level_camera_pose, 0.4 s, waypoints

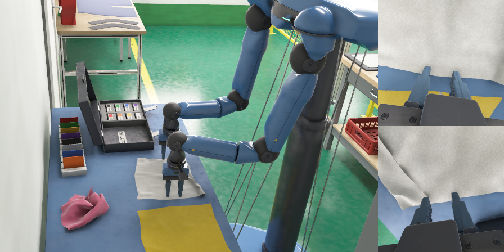R -2 1076 1602, 0 100 5, -99 0 -11, 36. L 28 1077 1353, 0 100 -5, 99 0 12, 36. Base. Camera 1102, 4 50 87, 100 -8 0
R500769651500600505401500489036 L507769588500600495599500512036 B500500500

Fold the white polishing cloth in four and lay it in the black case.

R500772651500600505401500489036 L507773588500600495599501512036
